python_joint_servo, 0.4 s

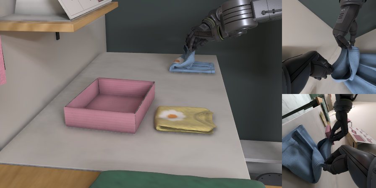R joints 70 56 -90 101 95 -18 -56, 565 -137 83, 53 15 -83, 13 96 26, 0, tips 13 32 105, 18 44 106, 5 45 107, -11 38 102, -23 40 91. L joints 80 21 -106 110 5 -77 92, 541 -27 99, 50 0 -87, -83 28 -48, 0, tips 13 -41 103, 19 -44 106, 3 -43 107, -11 -38 102, -23 -39 92. Torso joints 694. Base. Camera 342 1315 429, 28 -89 -37, -95 -30 -1
right.servo_j([1.228, 0.972, -1.565, 1.771, 1.652, -0.322, -0.986])
right.gripper.move(0.000)
right.move_thumb(0.013, 0.032, 0.105)
right.move_index(0.018, 0.044, 0.106)
right.move_middle(0.005, 0.045, 0.107)
right.move_ring(-0.011, 0.038, 0.102)
right.move_little(-0.023, 0.040, 0.091)
left.servo_j([1.388, 0.364, -1.854, 1.925, 0.085, -1.349, 1.603])
left.gripper.move(0.000)
left.move_thumb(0.013, -0.041, 0.103)
left.move_index(0.019, -0.044, 0.106)
left.move_middle(0.003, -0.043, 0.107)
left.move_ring(-0.011, -0.038, 0.102)
left.move_little(-0.023, -0.039, 0.092)
torso.move(0.694)
base.move(0.000, 0.000, 0.000)

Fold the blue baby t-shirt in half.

right.servo_j([1.098, 1.029, -1.534, 1.852, 1.336, -0.106, -0.874])
right.move_thumb(0.019, 0.072, 0.080)
right.move_index(0.015, 0.020, 0.093)
right.move_middle(0.004, 0.032, 0.099)
right.move_ring(-0.010, 0.038, 0.102)
right.move_little(-0.023, 0.040, 0.092)
left.servo_j([1.047, 0.381, -1.665, 1.945, -0.348, -1.431, 1.384])
left.move_thumb(0.016, -0.063, 0.091)
left.move_index(0.016, -0.026, 0.098)
left.move_middle(0.004, -0.032, 0.101)
left.move_ring(-0.011, -0.039, 0.102)
